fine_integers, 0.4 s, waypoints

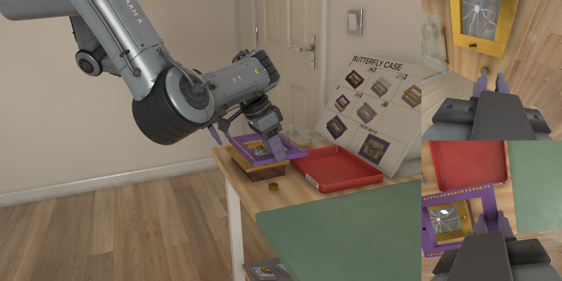R 444 -96 108, 36 0 -93, 0 -100 0, 29. L 390 204 60, 40 1 -92, -92 0 -40, 22. Base. Camera 90 -893 474, 21 91 -35, 96 -26 -9
44369,-9586,10819,-30878,-41,-5760,2912,39036,20413,6023,-19983,19847,-4051,2234,0,0,0

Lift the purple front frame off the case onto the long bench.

43671,-25892,9707,-30873,552,-5768,0,34184,18532,6276,-16850,16671,-8042,2234,-2,3,1
